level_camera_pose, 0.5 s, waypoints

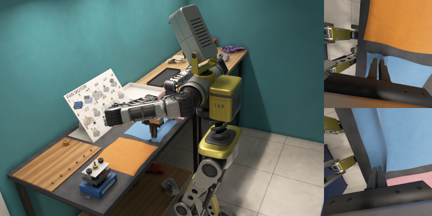R 0 935 1610, 0 100 0, -87 0 50, 3. L -104 936 1433, 0 100 0, -87 0 50, 7. Base. Camera 970, -3 47 88, 100 7 0
R500734653500600500413500550003 L474734608500600500413500550007 B500500500

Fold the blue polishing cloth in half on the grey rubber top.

R489730660500600500413500550062 L463731615500600500413500550062
